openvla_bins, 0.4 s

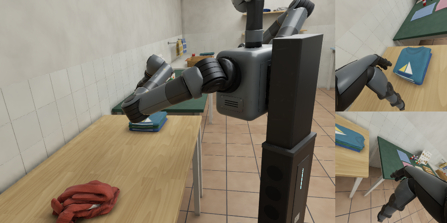R 376 -188 1546, 7 94 33, -67 -20 72, 96, tips 17 -13 122, 29 106 123, 6 107 125, -18 107 121. L -104 -75 1338, 7 94 33, 67 20 -72, 96, tips 17 13 122, 29 -106 123, 6 -107 125, -18 -107 121. Base. Camera 586, -7 -94 -33

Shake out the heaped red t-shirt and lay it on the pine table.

128 128 128 128 128 128 255 128 128 128 128 128 128 128 128 128 128 128 128 127 128 128 128 128 128 255 128 128 128 128 128 128 128 128 128 128 128 128 128 128 178
